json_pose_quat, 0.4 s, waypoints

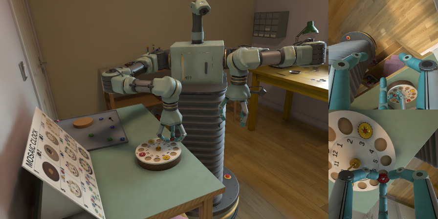R 462 -71 856, -1 0 -100, -59 81 0, 23, tips 0 -20 132, 17 9 132, -17 10 132. L 410 190 947, 0 0 -100, 90 44 0, 80, tips 0 48 147, 42 -24 147, -41 -24 146. Base. Camera 1308 113 1368, -89 -22 -39, -21 97 -6
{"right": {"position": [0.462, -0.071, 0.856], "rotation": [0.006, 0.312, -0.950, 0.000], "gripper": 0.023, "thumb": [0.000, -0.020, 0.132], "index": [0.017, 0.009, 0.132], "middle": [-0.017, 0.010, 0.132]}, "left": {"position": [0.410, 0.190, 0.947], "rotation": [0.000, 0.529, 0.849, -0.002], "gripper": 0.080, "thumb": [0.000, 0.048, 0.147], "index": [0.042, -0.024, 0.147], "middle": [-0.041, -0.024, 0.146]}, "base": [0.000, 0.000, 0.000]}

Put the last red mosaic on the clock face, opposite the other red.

{"right": {"position": [0.465, -0.066, 0.851], "rotation": [0.000, 0.314, -0.949, 0.000], "gripper": 0.009, "thumb": [0.000, -0.018, 0.131], "index": [0.013, 0.007, 0.130], "middle": [-0.014, 0.008, 0.130]}, "left": {"position": [0.410, 0.189, 0.947], "thumb": [0.000, 0.048, 0.146], "index": [0.041, -0.024, 0.147], "middle": [-0.041, -0.023, 0.146]}}
